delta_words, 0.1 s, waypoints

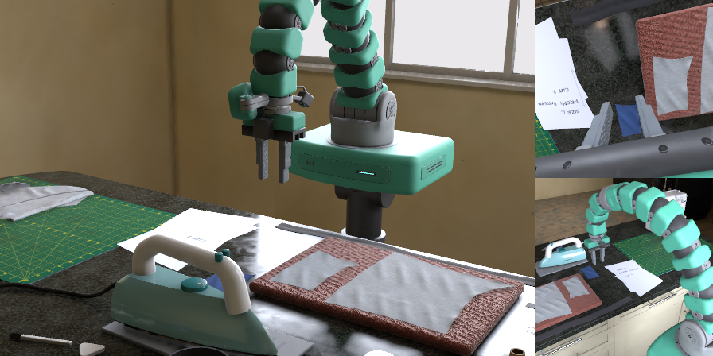R 12 384 1330, 0 100 1, 84 1 -54, 34. Camera 556, 0 28 96, 100 0 0

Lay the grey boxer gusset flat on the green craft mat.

R right 41 down 28 near 26 tipnear 1 cw 2
